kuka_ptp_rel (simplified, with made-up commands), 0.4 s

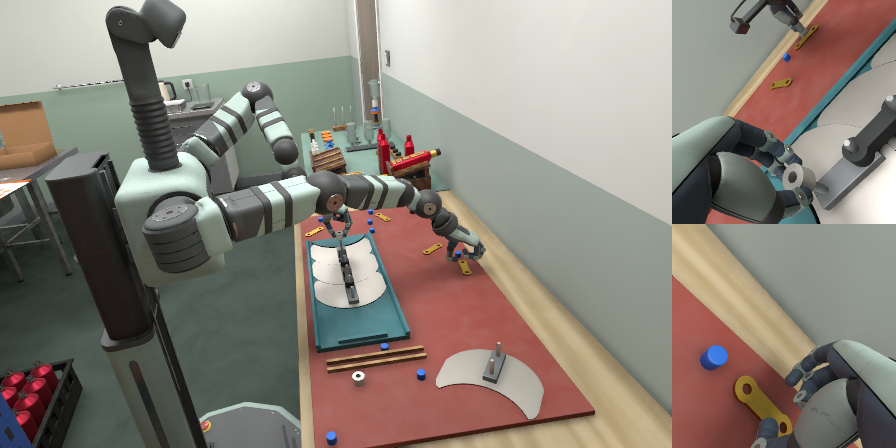R joints 95 -15 15 31 35 -24 4, 714 -92 830, 0 0 -100, 95 -32 0, 21, tips 13 16 91, 14 63 91, 5 37 62, -8 34 56. L joints 125 30 50 133 50 30 -5, 441 113 886, 2 -4 -100, -98 17 -3, 14, tips 13 -25 104, 20 -53 106, 4 -51 105, -8 -36 47. Torso joints 680. Base. Camera 181 -954 1434, 21 88 -43, 96 -28 -10

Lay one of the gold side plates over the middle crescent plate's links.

R: PTP_REL {A1 -0.03, A2 -0.02, A3 -0.04, A4 -0.06, A5 0.00, A6 -0.05, A7 0.00}
R: GRIP(21.4)
L: PTP_REL {A1 -2.74, A2 -0.94, A3 -1.23, A4 -1.04, A5 -1.36, A6 2.47, A7 -1.54}
L: GRIP(0.3)
